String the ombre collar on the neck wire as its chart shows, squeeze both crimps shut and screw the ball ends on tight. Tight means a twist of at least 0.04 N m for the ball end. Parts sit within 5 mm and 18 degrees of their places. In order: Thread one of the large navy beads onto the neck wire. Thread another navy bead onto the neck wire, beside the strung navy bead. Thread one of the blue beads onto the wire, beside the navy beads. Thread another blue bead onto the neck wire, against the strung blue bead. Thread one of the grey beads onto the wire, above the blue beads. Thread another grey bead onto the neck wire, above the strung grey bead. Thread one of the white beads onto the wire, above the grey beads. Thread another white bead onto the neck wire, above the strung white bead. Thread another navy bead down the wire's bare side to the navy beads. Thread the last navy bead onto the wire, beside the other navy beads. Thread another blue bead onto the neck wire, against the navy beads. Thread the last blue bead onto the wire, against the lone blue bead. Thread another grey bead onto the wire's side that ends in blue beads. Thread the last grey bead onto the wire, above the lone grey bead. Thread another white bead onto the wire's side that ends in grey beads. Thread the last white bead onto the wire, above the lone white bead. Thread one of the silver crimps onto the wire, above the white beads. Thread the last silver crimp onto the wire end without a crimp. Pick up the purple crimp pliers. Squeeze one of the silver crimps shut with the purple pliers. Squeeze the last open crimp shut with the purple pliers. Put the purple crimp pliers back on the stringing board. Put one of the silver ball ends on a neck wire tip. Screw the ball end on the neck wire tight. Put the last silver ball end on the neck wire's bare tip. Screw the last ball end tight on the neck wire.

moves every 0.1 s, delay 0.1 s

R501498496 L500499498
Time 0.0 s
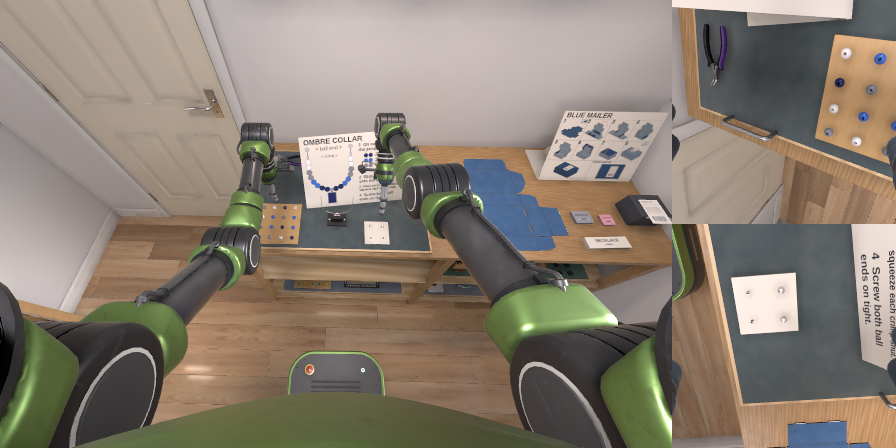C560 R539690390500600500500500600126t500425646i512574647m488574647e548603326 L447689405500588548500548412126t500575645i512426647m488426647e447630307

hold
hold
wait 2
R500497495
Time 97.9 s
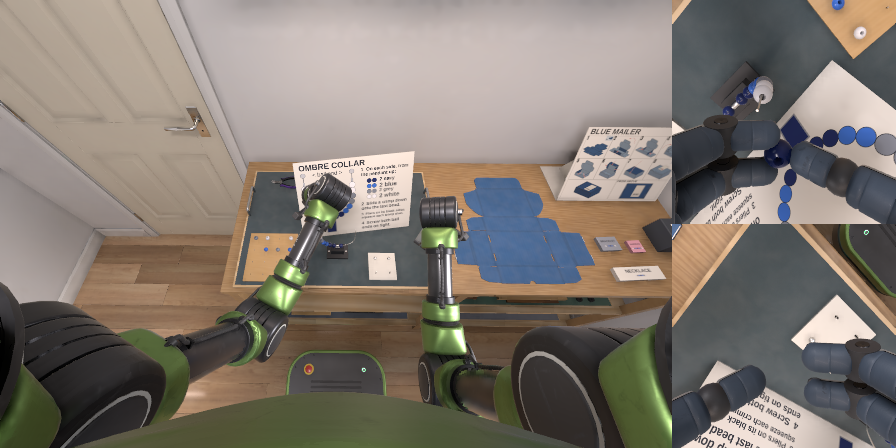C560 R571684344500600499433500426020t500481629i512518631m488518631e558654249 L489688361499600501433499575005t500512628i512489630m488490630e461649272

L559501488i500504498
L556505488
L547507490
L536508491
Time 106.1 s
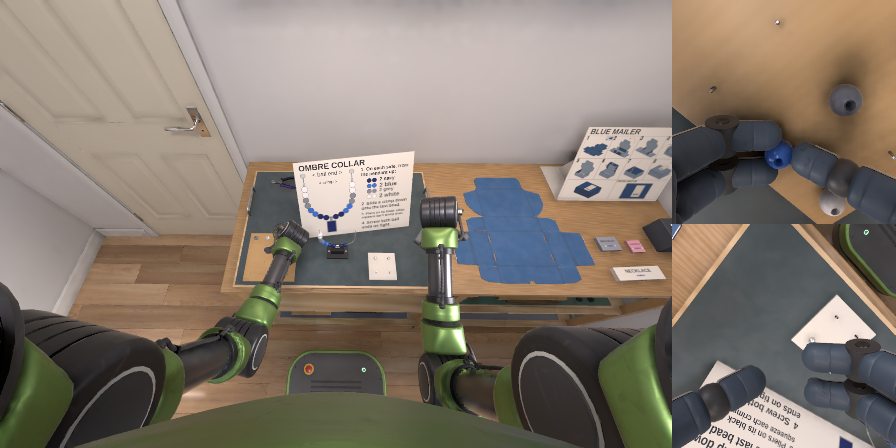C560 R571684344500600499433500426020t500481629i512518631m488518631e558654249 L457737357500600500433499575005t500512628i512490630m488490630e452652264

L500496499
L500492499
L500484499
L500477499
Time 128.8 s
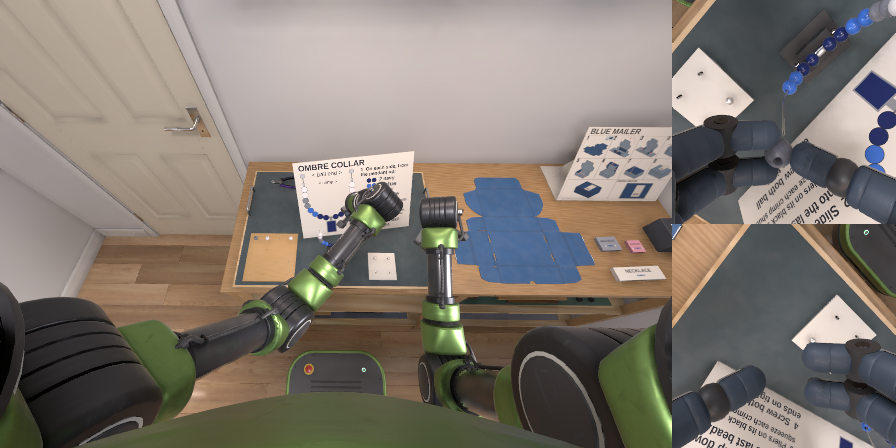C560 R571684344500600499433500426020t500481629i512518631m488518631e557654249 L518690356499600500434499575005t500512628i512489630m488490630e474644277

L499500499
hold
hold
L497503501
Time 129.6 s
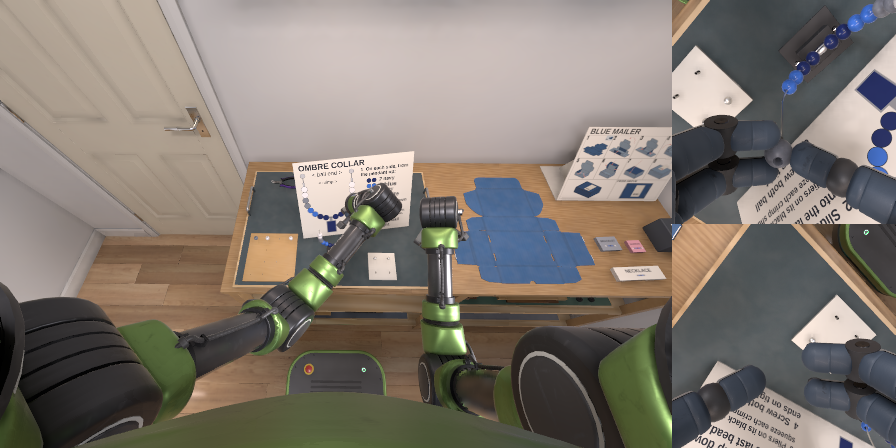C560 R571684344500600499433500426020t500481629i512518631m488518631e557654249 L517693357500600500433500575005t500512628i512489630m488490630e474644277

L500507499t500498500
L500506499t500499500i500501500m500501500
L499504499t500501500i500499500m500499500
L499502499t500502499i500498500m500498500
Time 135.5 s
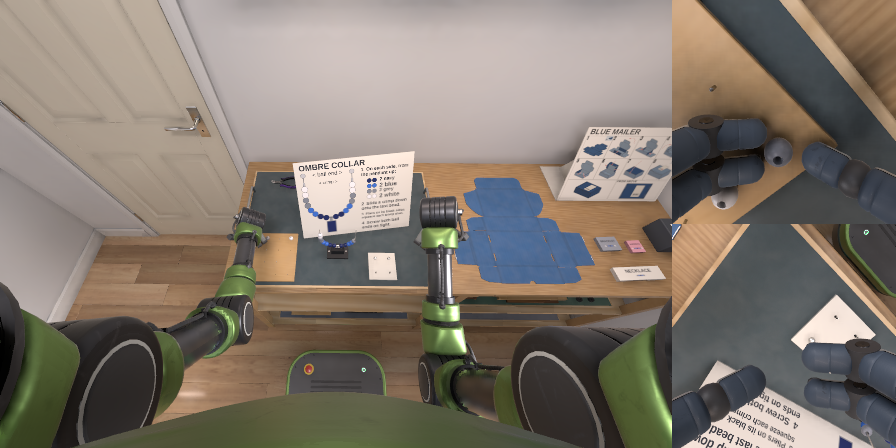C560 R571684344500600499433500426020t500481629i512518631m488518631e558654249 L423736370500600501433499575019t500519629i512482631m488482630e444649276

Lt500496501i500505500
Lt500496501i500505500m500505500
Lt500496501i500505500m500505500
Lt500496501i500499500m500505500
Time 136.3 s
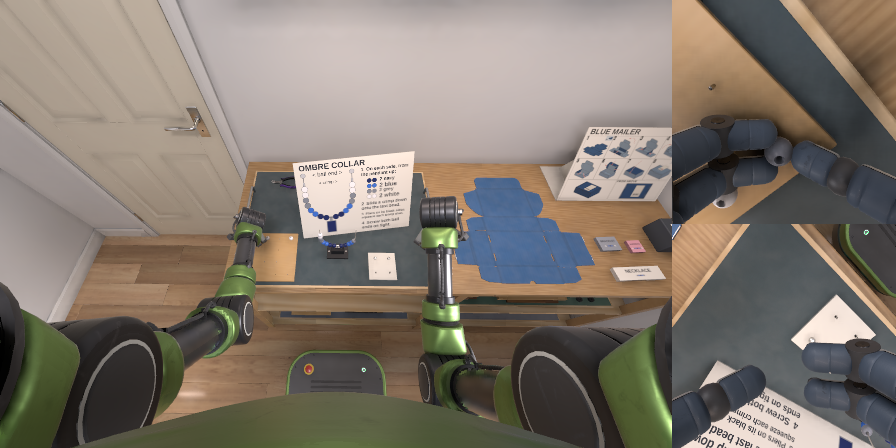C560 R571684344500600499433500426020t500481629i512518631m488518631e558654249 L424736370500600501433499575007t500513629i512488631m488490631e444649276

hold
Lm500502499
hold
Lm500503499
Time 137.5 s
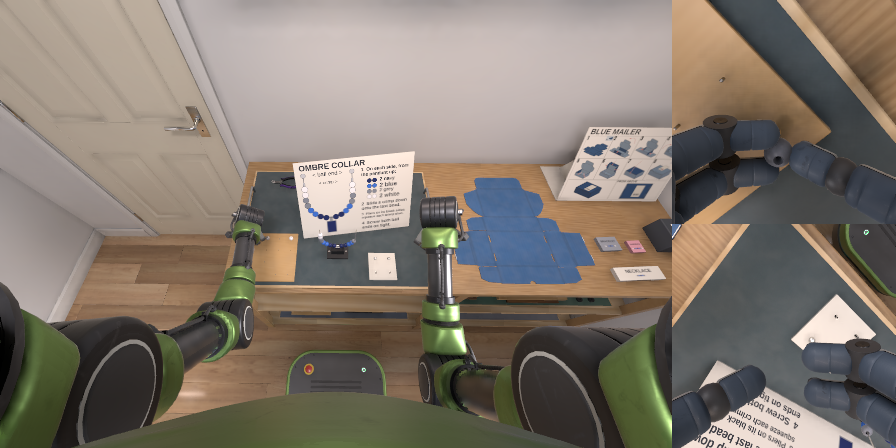C560 R571684344500600499433500426020t500481629i512518631m488518631e558654249 L424731369500600500433500575004t500511628i512489630m488491630e444650274

L524451496
L535450494
L544453493
L550457492
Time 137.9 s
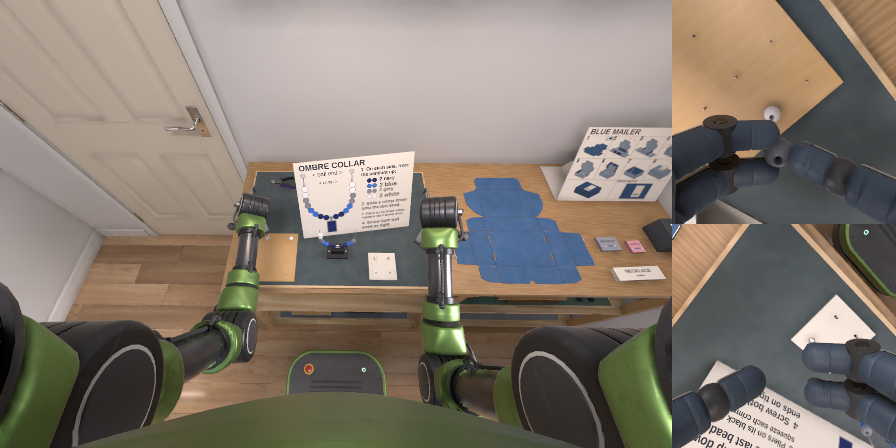C560 R571684344500600499433500426020t500481629i512518631m488518631e558654249 L433713368500600501433499575004t500511628i512489630m488491630e446651269

L554462491
L557466491
L560471490
L562475490
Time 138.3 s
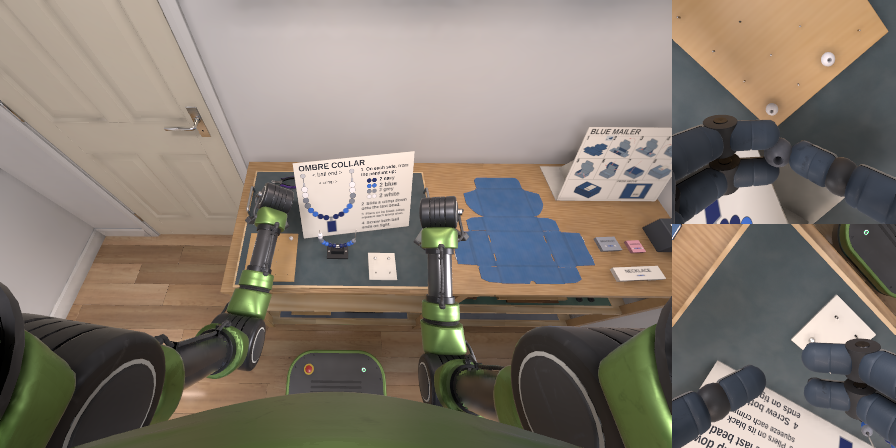C560 R571684344500600499433500426020t500481629i512518631m488518631e558654249 L453700365500600501434499575004t500511628i512489630m488491630e450652266

L563479490
L563482491
L564485490
L565488490
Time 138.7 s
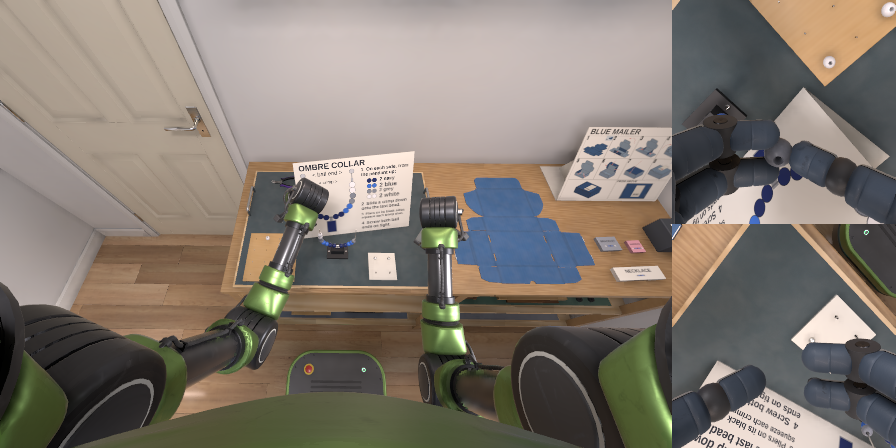C560 R571684344500600499433500426020t500481629i512518631m488518631e558654249 L476693362499600501433499575004t500511628i512489630m488491630e456651268

L565492489
L565494490
L563497489
L559499490
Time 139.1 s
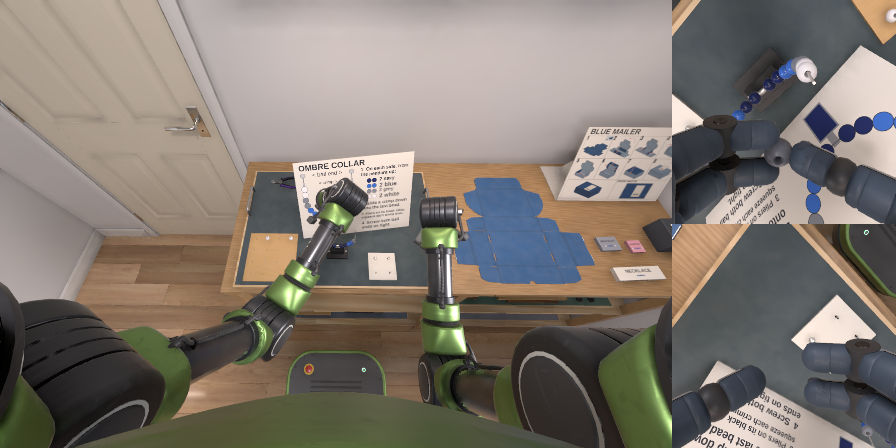C560 R571684344500600499433500426020t500481629i512518631m488518631e557654249 L500690359499600500433499575004t500511628i512489630m488491630e464648273

L550501491i500505498
L540502493
L524501496
hold
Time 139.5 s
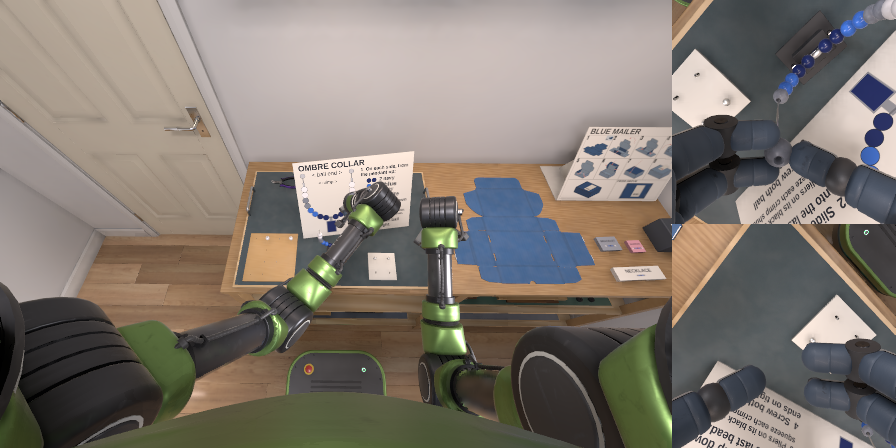C560 R571684344500600499433500426020t500481629i512518631m488518631e557654249 L517690356499600500433499575004t500511628i512489631m488491630e473645277

L501499499
hold
hold
hold
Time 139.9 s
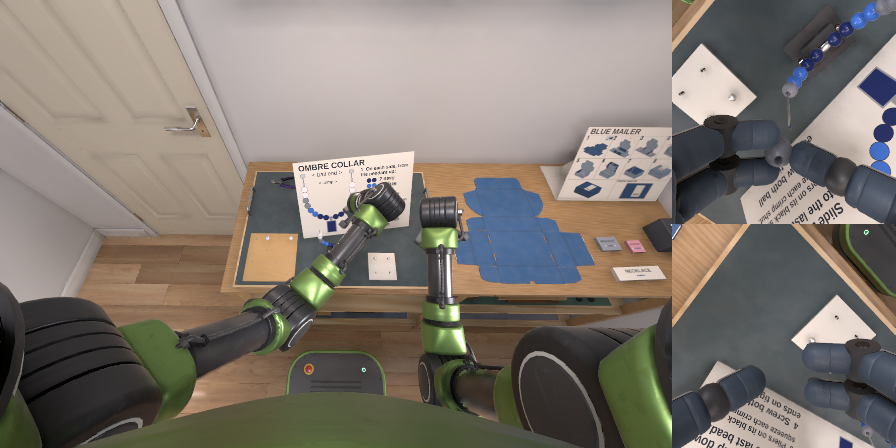C560 R571684344500600499433500426020t500481629i512518631m488518631e557654249 L519690356500600500433500575004t500511628i512489631m488491630e475644277

hold
L498500499
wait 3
L496503500
L494507501
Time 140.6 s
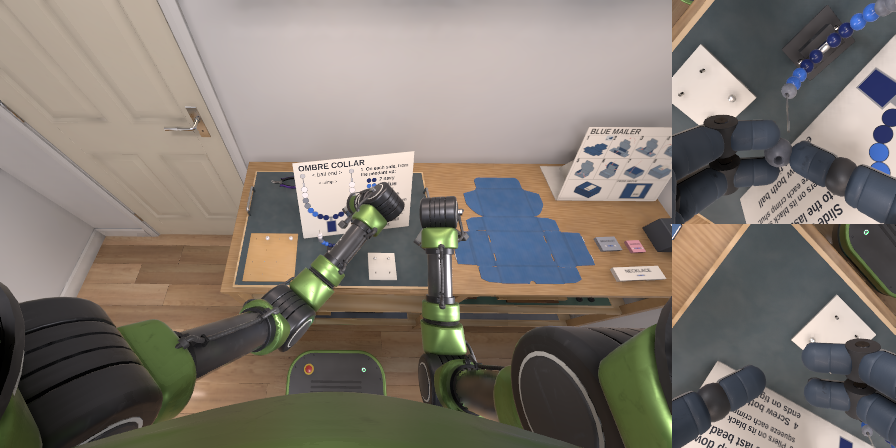C560 R571684344500600499433500426020t500481629i512518631m488518631e557654249 L518691356500600500433500575004t500511628i512489631m488491630e475644277

L494509501
L496509500
L498508499
L499508499t500497499i500504498m500502499
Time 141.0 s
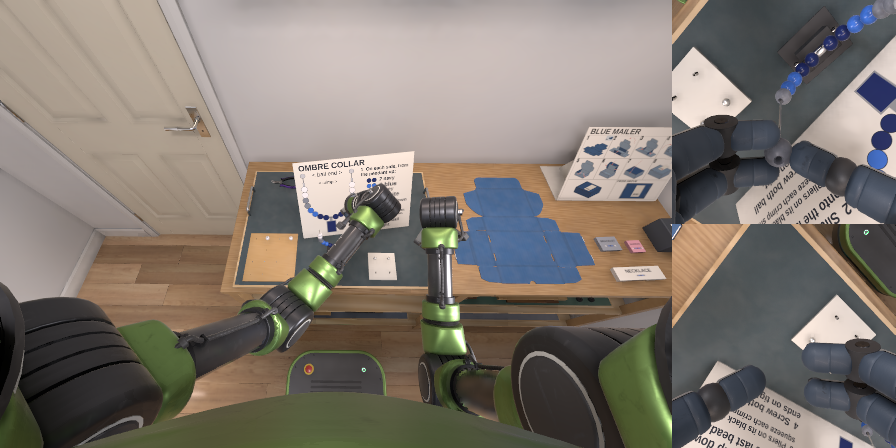C560 R571684344500600499433500426020t500481629i512518631m488518631e557654249 L517694357500600500433500575004t500511628i512489631m488491630e474644277

L500506499t500499500i500501500m500501500
L500504499t500501500i500499500m500499500
L500502499t500502500i500498500m500498500
Lt500503500i500497500m500496500
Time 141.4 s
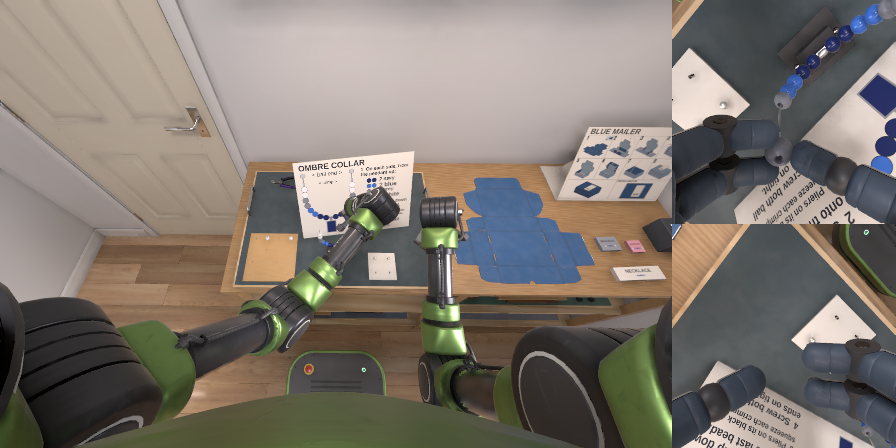C560 R571684344500600499433500426020t500481629i512518631m488518631e557654249 L517696357500600500433500575006t500512629i512488631m488490630e474644277

Lt500506500i500494500m500493500
L499499499m500493500
hold
L499498499
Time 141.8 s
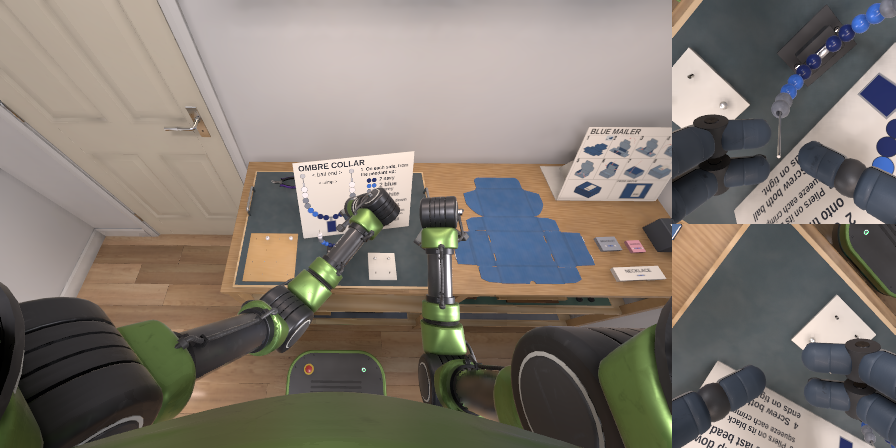C560 R571684344500600499433500426020t500481629i512518631m488518631e557654249 L517697357500600500433500575017t500517629i512483631m488484630e474644277

L499493499
L498487499
L493481500
L486479502
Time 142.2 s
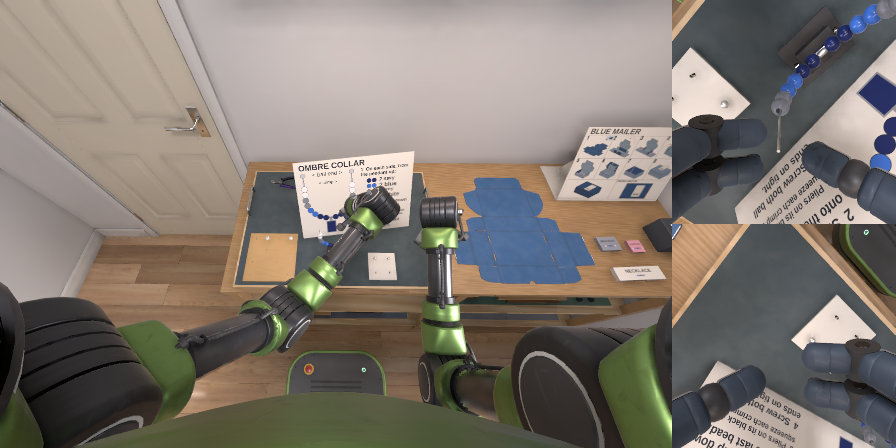C560 R571684344500600499433500426020t500481629i512518631m488518631e557654249 L517695357500600500433500575020t500519629i512482631m488482630e474644277

L473483504
L461490507
L449496509
L443499511
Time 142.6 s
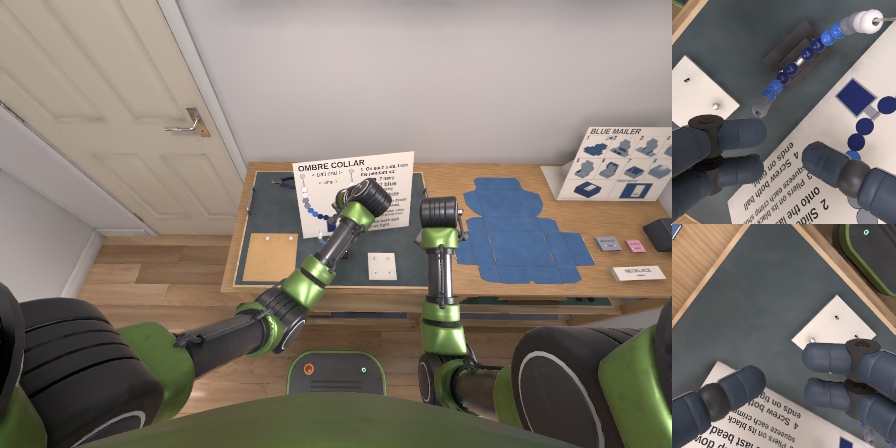C560 R571684344500600499433499426020t500481629i512518631m488518631e557654249 L508689358500600500434500575020t500519629i512482631m488482630e470646276

L439503512
L440508512
L441514511
L443521510
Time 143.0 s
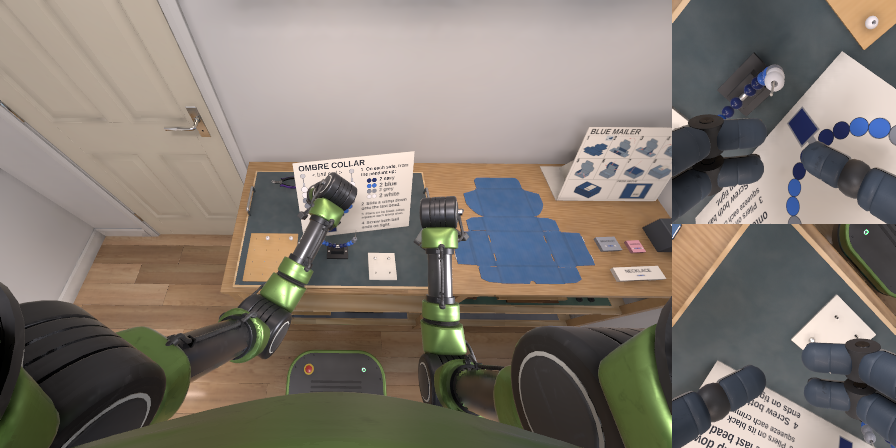C560 R571684344500600499433500426020t500481629i512518631m488518631e558654249 L488690363500600500434500575020t500519629i512482631m488482630e462649273

L447529510
L452536509
L460544507
L467549505
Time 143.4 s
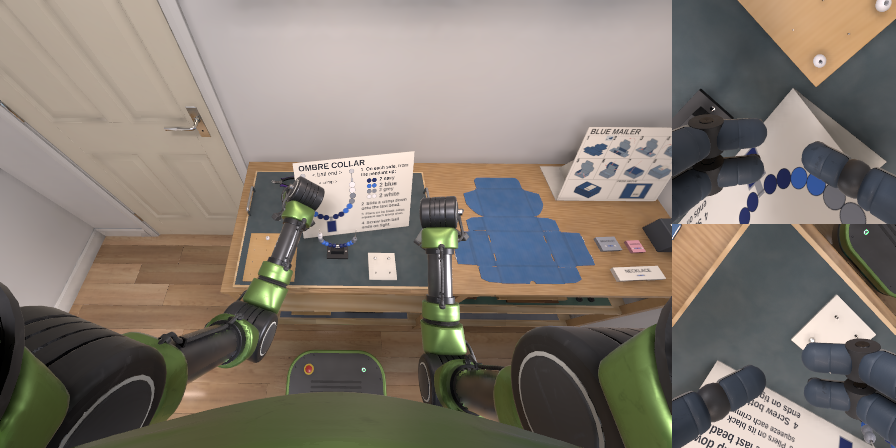C560 R571684344500600499433500426020t500481629i512518631m488518631e558654249 L468699367500600500433500575020t500519629i512482631m488482630e455650271

L476553503
L483552502
L491545501
L496535500
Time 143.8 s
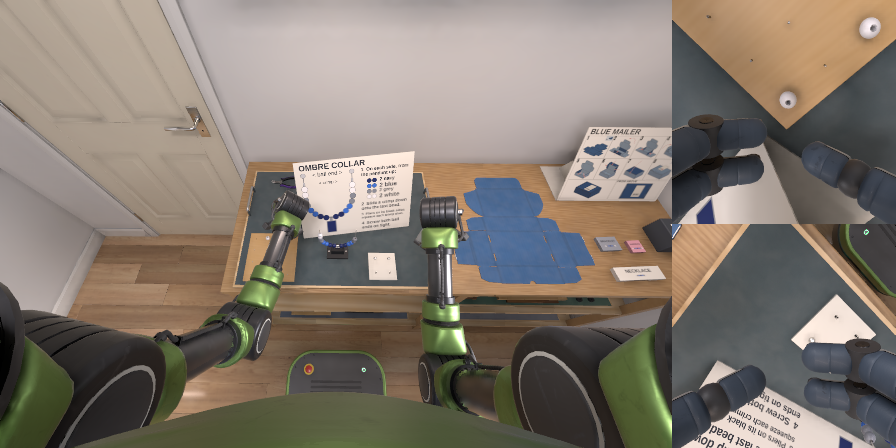C560 R571684344500600499433500426020t500481629i512518631m488518631e558654249 L458718369500600499433500575020t500519629i512482631m488482630e453650272

L498520499
L499509499
L500502499500500500500
hold
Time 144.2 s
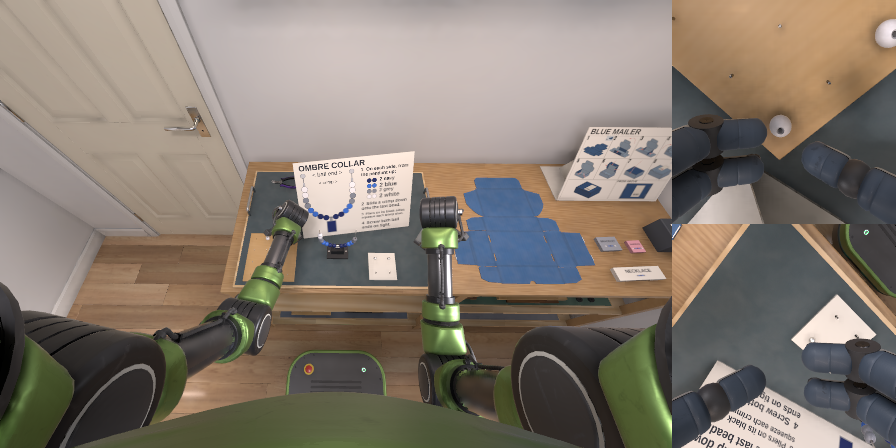C560 R571684344500600499433500426020t500481629i512518631m488518631e558654249 L457728369500600500433500575020t500519629i512482631m488482630e453649273

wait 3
L500499499
hold
L500499499
hold
hold
L500506499
L500513499
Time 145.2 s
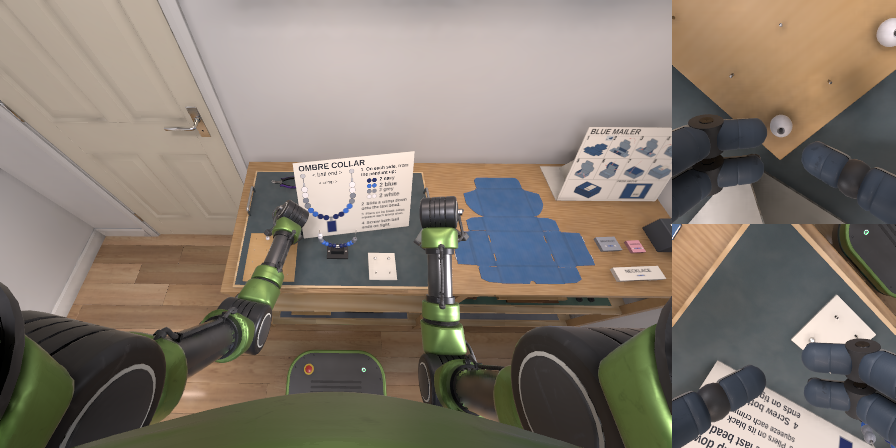C560 R571684344500600499433500426020t500481629i512518631m488518631e558654249 L457728369500600500434500575020t500519629i512482631m488482630e453649274

L500520499
L500520500
L500516500
L500510499
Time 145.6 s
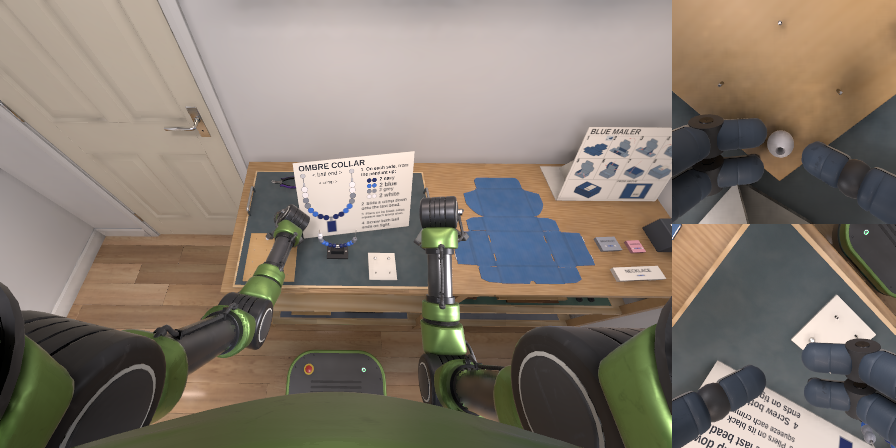C560 R571684344500600499433500426020t500481629i512518631m488518631e558654249 L457735369500600500433500575020t500519629i512482631m488482630e453649276

hold
Lt500501501
hold
Lt500497501i500505499m500504500
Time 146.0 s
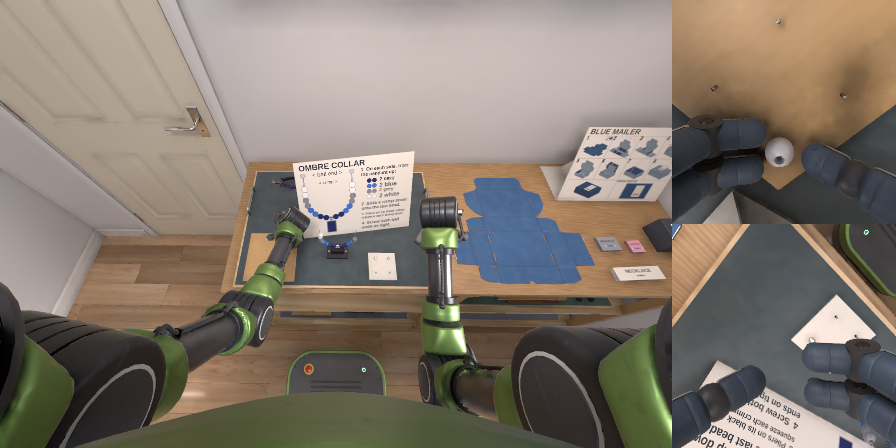C560 R571684344500600499433500426020t500481629i512518631m488518631e558654249 L457736369500600500433500575019t500518628i512482631m488482630e454648277

Lt500496501i500505500m500505500
Li500505500
Lt500496501i500505500m500505500
L500502498t500496501i500505500m500505500
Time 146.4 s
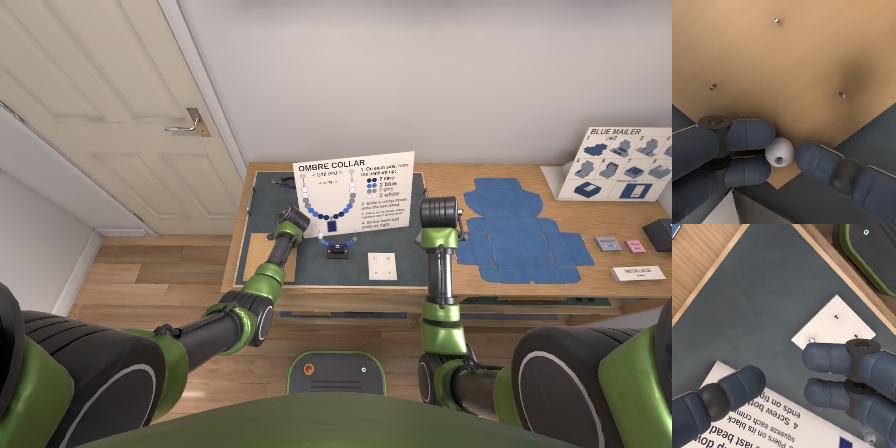C560 R571684344500600499433500426020t500481629i512518631m488518631e558654249 L457736369500600500433500575011t500515629i512487631m488486630e454648277

Lt500496501i500501500m500505500
Lt500501500i500501499m500500499
Lt500499499i500503498m500500499
Lt500497497i500505497m500502498
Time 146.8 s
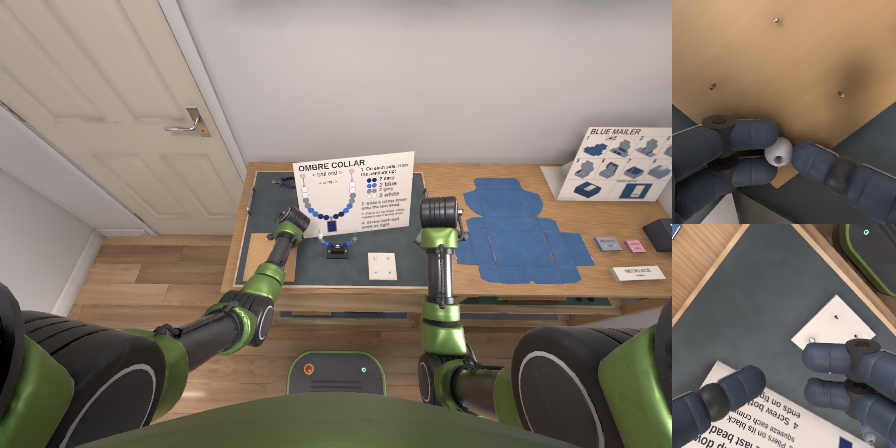C560 R571684344500600499433500426020t500481629i512518631m488518631e558654249 L457736370500600500433500575007t500513629i512488631m488489630e454648278

Lt500495498m500503499
hold
hold
L500497498t500497499
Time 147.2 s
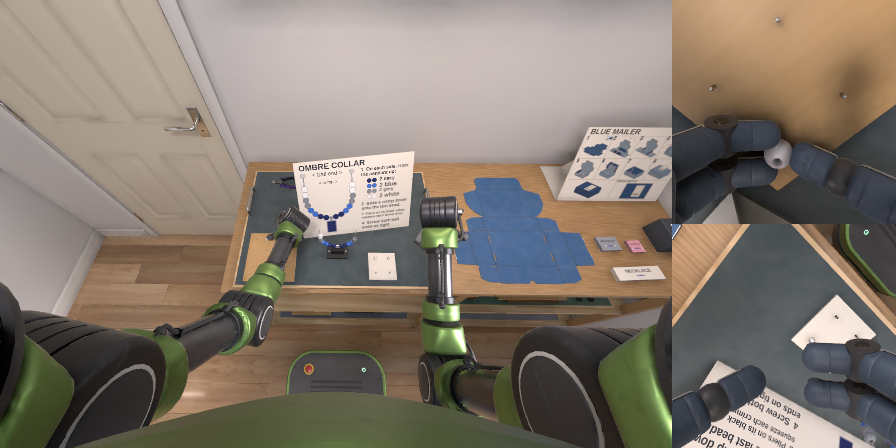C560 R571684344500600499433500426020t500481629i512518631m488518631e558654249 L457737369500600500433500575005t500511628i512489630m488490630e454648277

L500492498
L500484499
L500476499
L501465498
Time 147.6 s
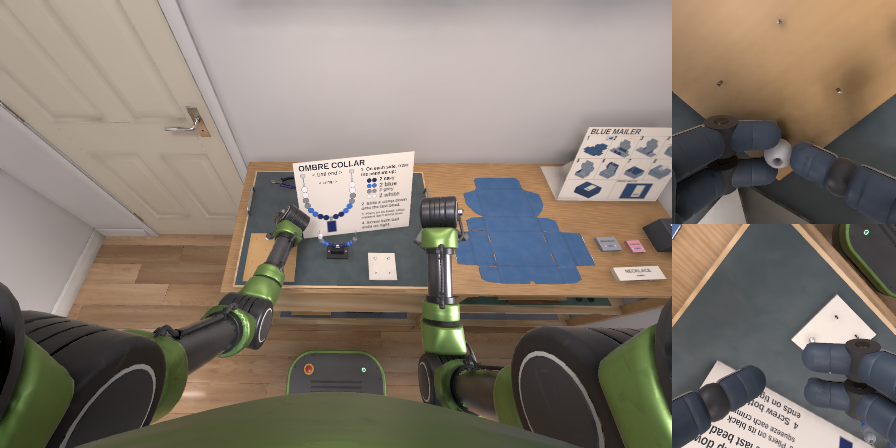C560 R571684344500600499433500426020t500481629i512518631m488518631e558654249 L457733369500600500433500575005t500512628i512489630m488490630e453649276

L504455498
L510445497
L516441495
L525441494
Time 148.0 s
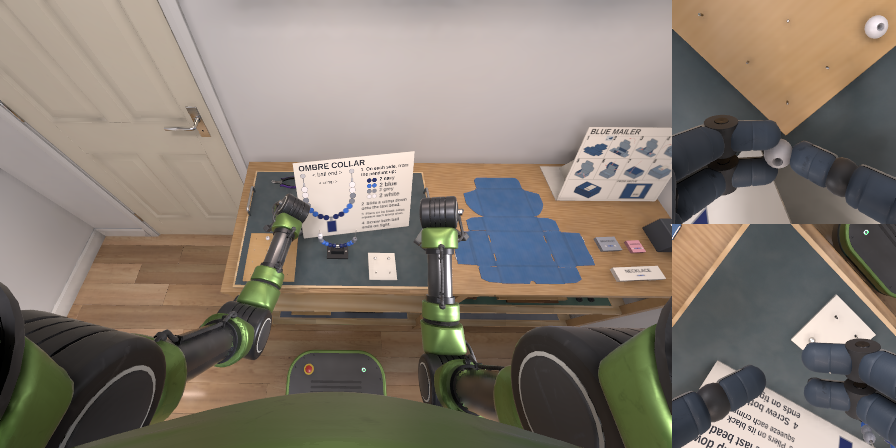C560 R571684344500600499433500426020t500481629i512518631m488518631e558654249 L460716369500600500433500575005t500512628i512489630m488490630e453650272

L533445492
L543452490
L550459488
L556468487
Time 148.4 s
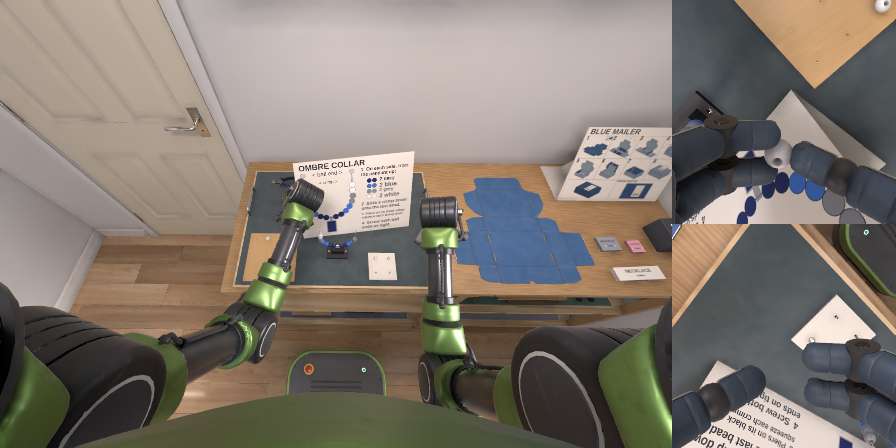C560 R571684344500600499433500426020t500481629i512518631m488518631e558654249 L472697366500600500434500575005t500512628i512489630m488490630e456650271

L560475486
L562484486
L563491485
L562498485
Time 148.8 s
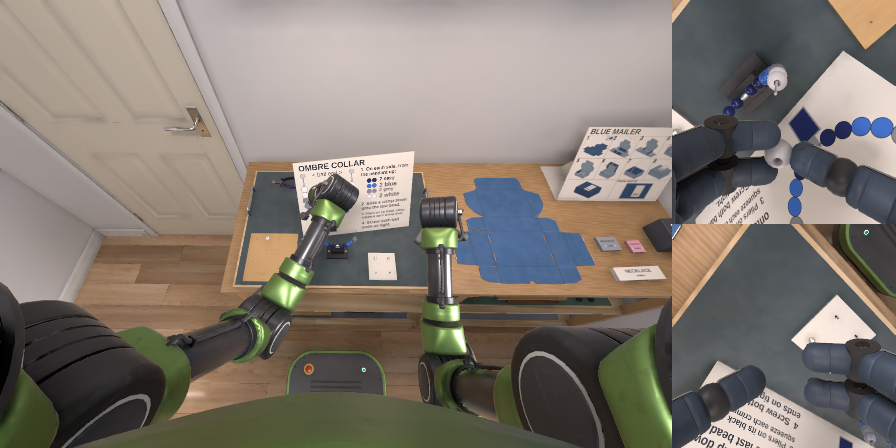C560 R571684344500600499433500426020t500481629i512518631m488518631e557654249 L494689361500600500434500575005t500512628i512489630m488490630e463648273

L559501486
L549503488m500503498
L538504490
L523503494
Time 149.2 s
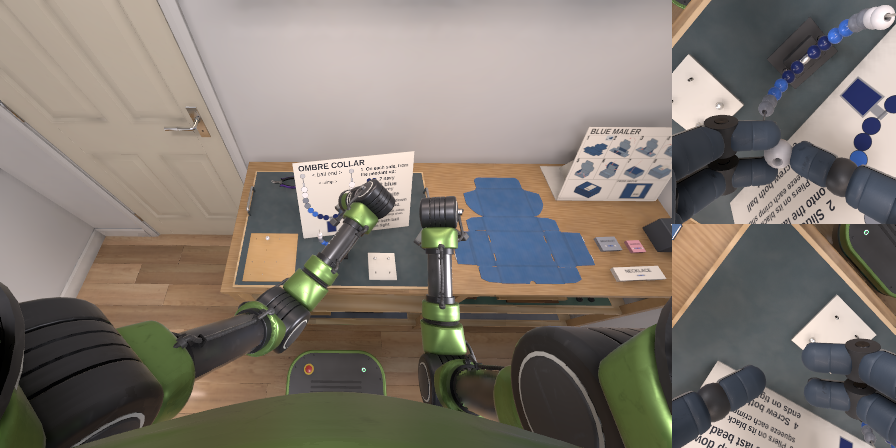C560 R571684344500600499433500426020t500481629i512518631m488518631e557654249 L514690357499600500434500575005t500512628i512489630m488490630e472645276

hold
hold
hold
hold
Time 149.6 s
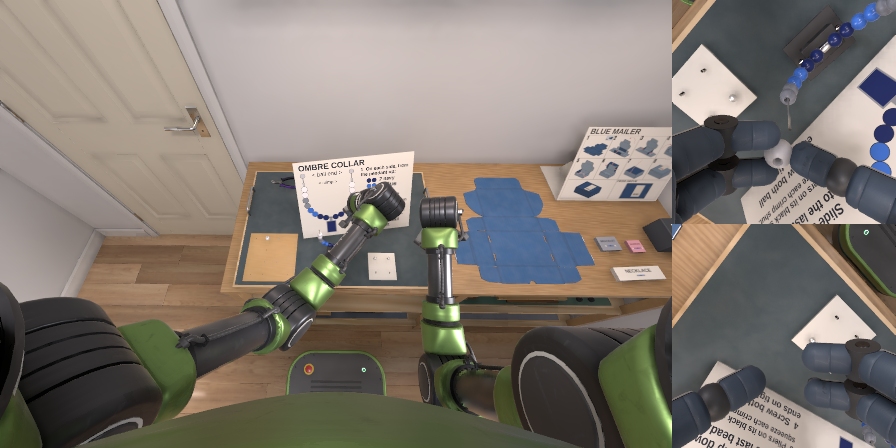C560 R571684344500600499433500426020t500481629i512518631m488518631e557654249 L519690356500600500434500575005t500512628i512489630m488490630e475644277

hold
L498499498
hold
hold
hold
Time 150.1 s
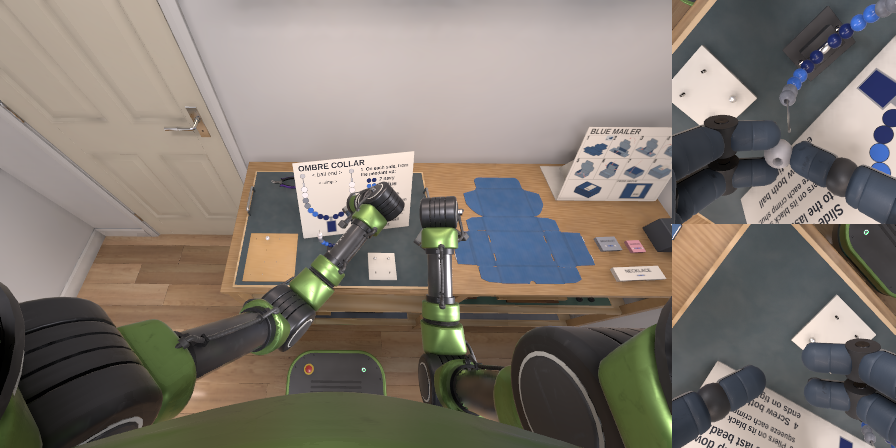C560 R571684344500600499433500426020t500481629i512518631m488518631e557654249 L518690356500600500434500575005t500512628i512489630m488490630e475644277

L496504501
L494509502
L495511501
L497510500
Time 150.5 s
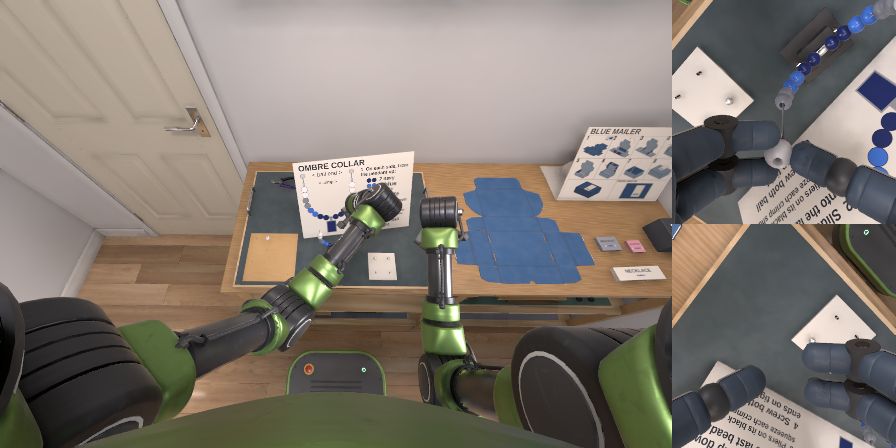C560 R571684344500600499433500426020t500481629i512518631m488518631e557654249 L517692357500600500433500575005t500512628i512489630m488490630e474644277

L499508499
L499507499t500498499i500503499m500502499
L500506499t500499500i500501500m500501500
L499505499t500501500i500499500m500499500
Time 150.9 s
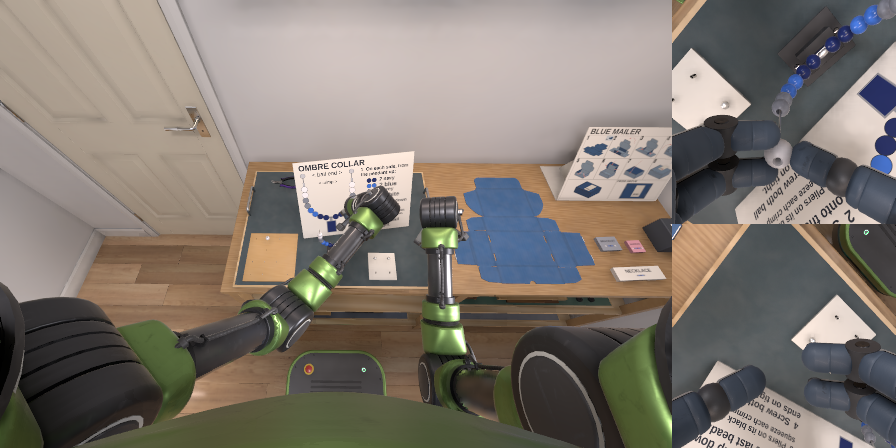C560 R571684344500600499433500426020t500481629i512518631m488518631e557654249 L517696357500600500434500575005t500512628i512489630m488490630e474644277

Lt500502500i500498500m500498500
Lt500503500i500497500m500496500
Lt500504500i500496500m500495500
Lt500505500i500495499m500494500
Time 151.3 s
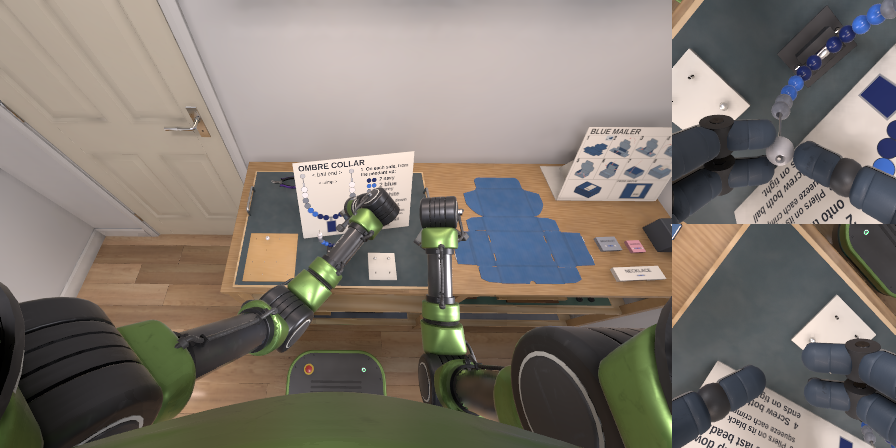C560 R571684344500600499433500426020t500481629i512518631m488518631e557654249 L517697357500600500434500575011t500515628i512487631m488487630e474644277

Lt500504501i500496500
L500498499
L500493499m500499501
L498487499
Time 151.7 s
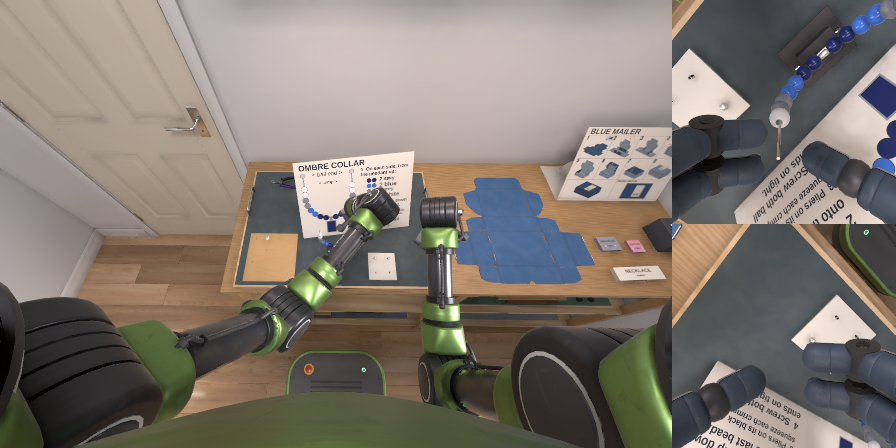C560 R571684344500600499433500426020t500481629i512518631m488518631e557654249 L517697357500600500434500575019t500519629i512482630m488482630e474644277

L491481500
L482479502
L469483504
L457490506
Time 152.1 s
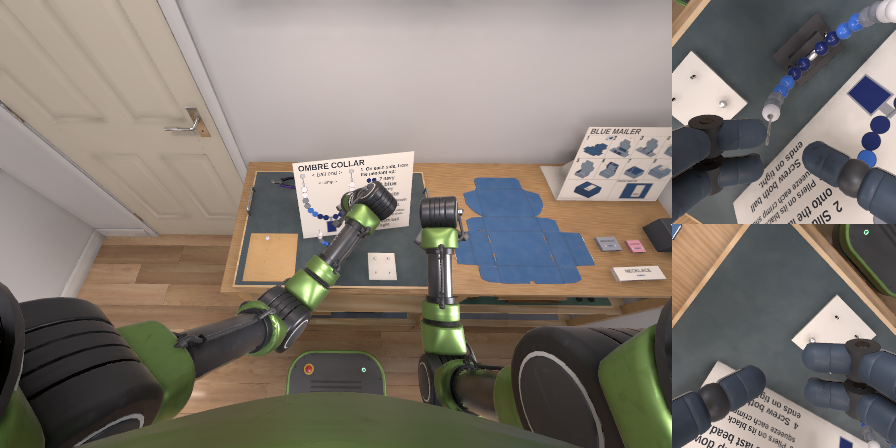C560 R571684344500600499433499426020t500481629i512518631m488518631e557654249 L513690357500600500434500575020t500519629i512482631m488482631e472645277

L446496507
L440499508
L437503509
L436506509
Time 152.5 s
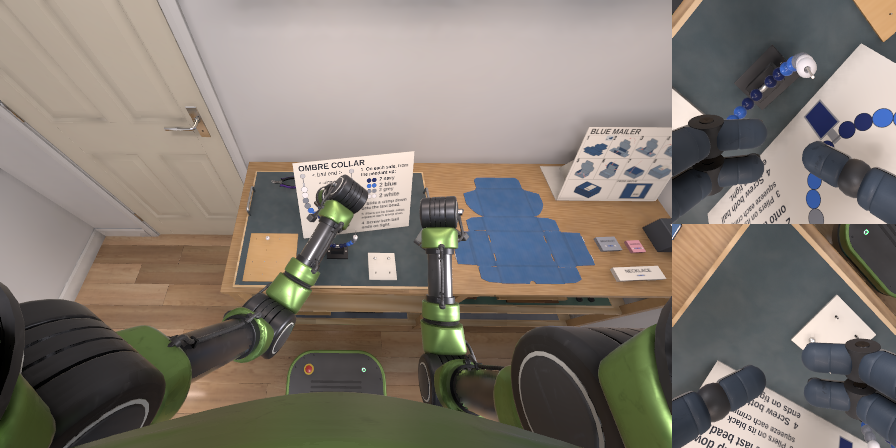C560 R571684344500600499433499426020t500481629i512518631m488518631e557654249 L494689360500600500434501575020t500519629i512482631m488482631e465648274

L436510509
L438514508
L439519508
L441523508
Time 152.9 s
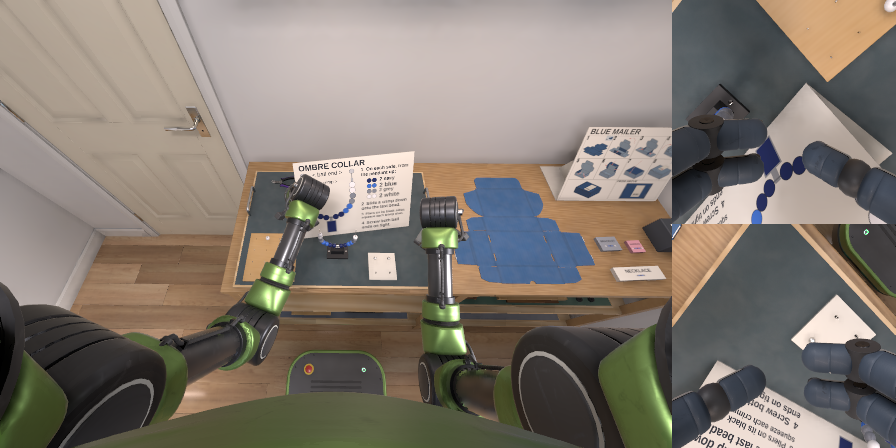C560 R571684344500600499433500426020t500481629i512518631m488518631e558654249 L471693364500600499434501575020t500519629i512482631m488482631e456650270

L443529508
L445532507
L449538506
L453542506
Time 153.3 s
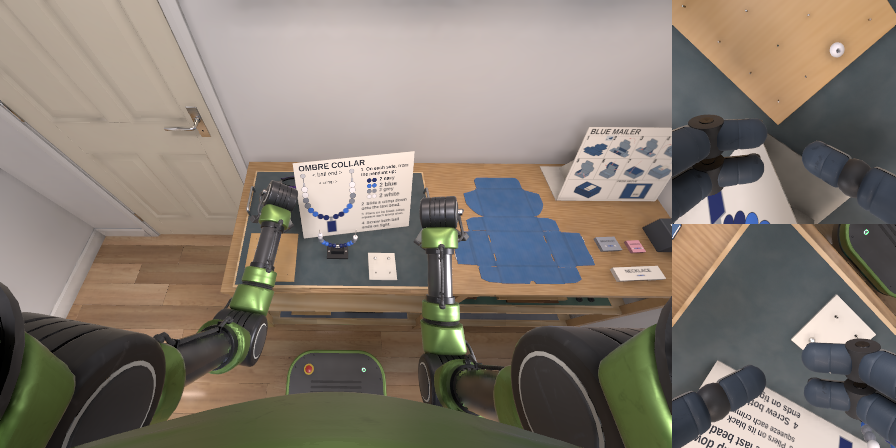C560 R571684344500600499433500426020t500481629i512518631m488518631e558654249 L451704367500600499434501575020t500519629i512482631m488482631e451651268

L461546505
L468546504
L479542502
L488534501
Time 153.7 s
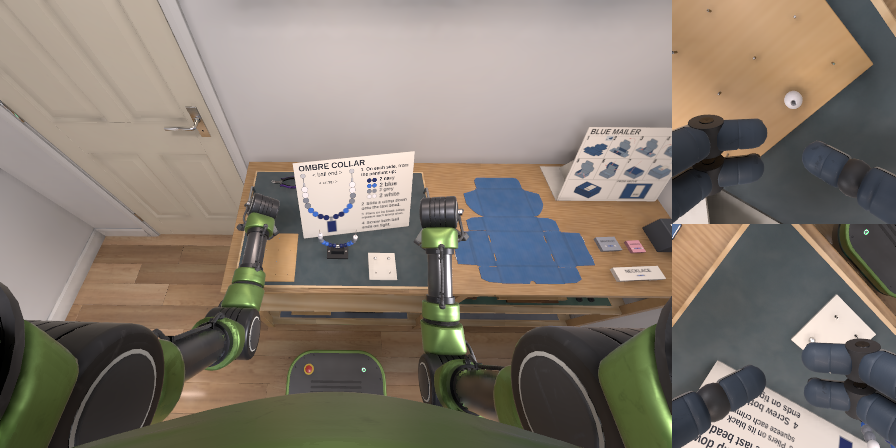C560 R571684344500600499433500426020t500481629i512518631m488518631e558654249 L437720369500600499434501575020t500519629i512482631m488482631e448651270

L495521500
L499509499
hold
hold
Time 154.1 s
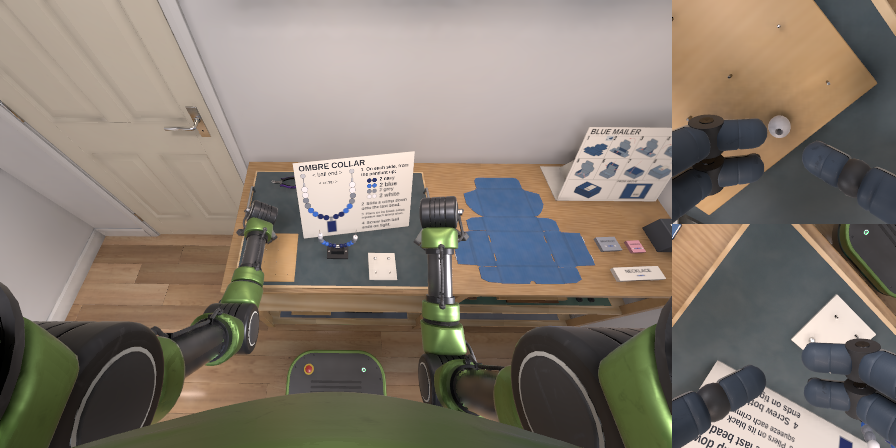C560 R571684344500600499433500426020t500481629i512518631m488518631e558654249 L435728369500600500434500575020t500519629i512482631m488482631e447650272

hold
hold
L501499500
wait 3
L500506499
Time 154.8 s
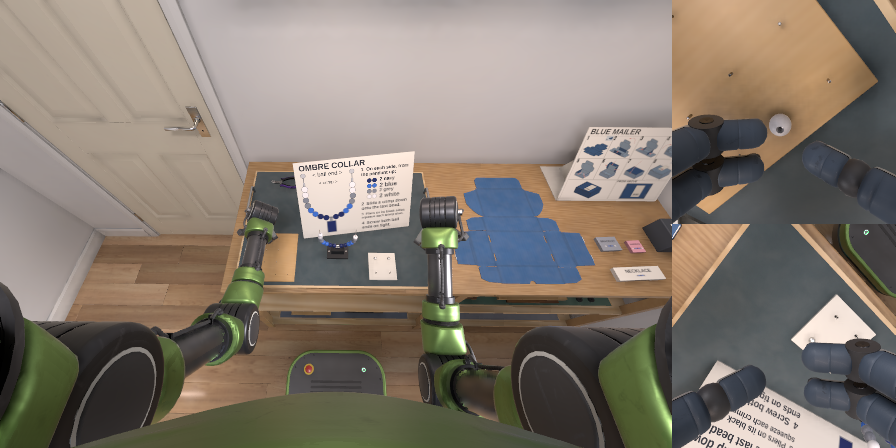C560 R571684344500600499433500426020t500481629i512518631m488518631e558654249 L435728369500600500434500575020t500519629i512482631m488482631e447650272

L500514499
L500520499
L500520499
L500516498
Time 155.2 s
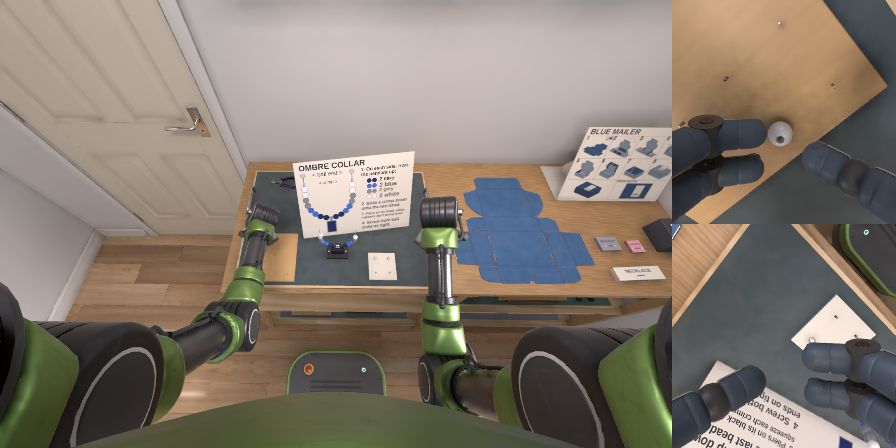C560 R571684344500600499433500426020t500481629i512518631m488518631e558654249 L435732369500600500434500575020t500519629i512482631m488482631e447650274

L500510498
hold
hold
Lt500501501
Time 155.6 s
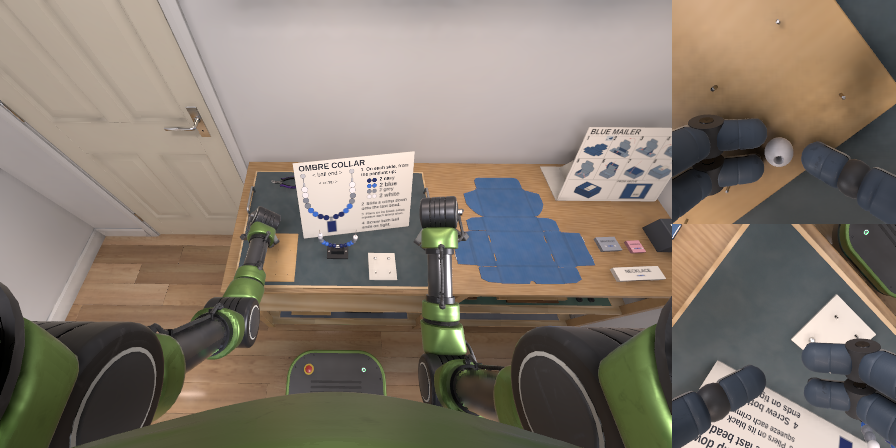C560 R571684344500600499433500426020t500481629i512518631m488518631e558654249 L435736369500600500433500575019t500519629i512482631m488482631e447649275

Lt500497501i500504500m500505500
Lt500496501i500505500
L500502498t500496501i500505500m500505500
Lt500496501i500505500m500505500
